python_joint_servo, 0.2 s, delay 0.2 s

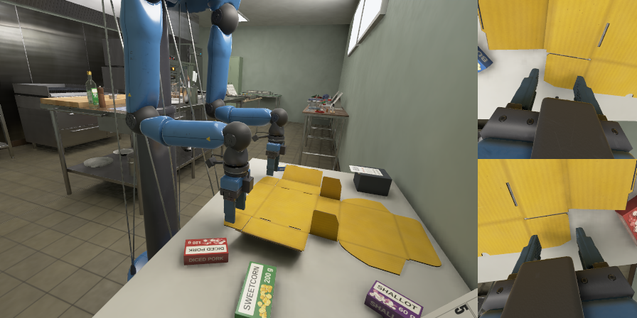R joints 2 -14 109 4 -95 -2, 351 -212 43, 0 6 -100, -1 -100 -6, 60. L joints -8 -12 108 4 -95 8, 355 161 43, 0 -7 -100, -1 -100 7, 60. Torso joints 770. Base. Camera 578 -750 400, -37 87 -32, 91 40 5
right.servo_j([0.042, -0.237, 1.902, 0.065, -1.664, -0.027])
right.gripper.move(0.060)
left.servo_j([-0.146, -0.218, 1.884, 0.065, -1.654, 0.141])
left.gripper.move(0.060)
torso.move(0.770)
base.move(0.000, 0.000, 0.000)

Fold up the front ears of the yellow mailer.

right.servo_j([0.041, -0.233, 1.860, 0.069, -1.627, -0.029])
left.servo_j([-0.143, -0.212, 1.840, 0.070, -1.618, 0.136])
